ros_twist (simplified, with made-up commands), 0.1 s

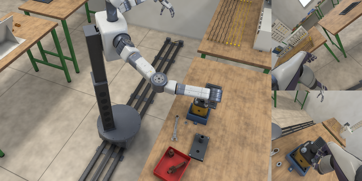R 478 -635 184, 1 0 -100, 46 89 1, 6, tips 15 32 125, 15 62 126, 6 44 75, -10 40 66, -22 39 59. L 647 425 216, 0 0 -100, -76 65 0, 96, tips 15 10 123, 21 -103 125, 4 -104 126, -13 -104 122, -29 -103 103. Base. Camera -216 -1457 1372, 19 66 -73, 95 -30 -3

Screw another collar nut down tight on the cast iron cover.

right_twist: {linear: {x: 0.004, y: 0.007, z: -0.002}, angular: {x: 0.01, y: 0.01, z: 0.17}}
right_gripper: {position: 0.000}
right_thumb: {thumb_x: 0.004, thumb_y: 0.031, thumb_z: -0.018}
right_index: {index_x: 0.011, index_y: -0.061, index_z: -0.014}
right_middle: {middle_x: 0.000, middle_y: 0.000, middle_z: -0.014}
right_ring: {ring_x: 0.000, ring_y: 0.000, ring_z: 0.000}
right_little: {little_x: 0.004, little_y: 0.000, little_z: -0.010}
left_twist: {linear: {x: 0.000, y: 0.000, z: 0.000}, angular: {x: 0.00, y: 0.00, z: 0.00}}
left_gripper: {position: 0.096}
left_thumb: {thumb_x: 0.000, thumb_y: 0.000, thumb_z: 0.000}
left_index: {index_x: 0.000, index_y: 0.000, index_z: 0.000}
left_middle: {middle_x: 0.000, middle_y: 0.000, middle_z: 0.000}
left_ring: {ring_x: 0.000, ring_y: 0.000, ring_z: 0.000}
left_little: {little_x: 0.000, little_y: 0.000, little_z: 0.000}
cmd_vel: {linear: {x: 0.000, y: 0.000}, angular: {z: 0.00}}
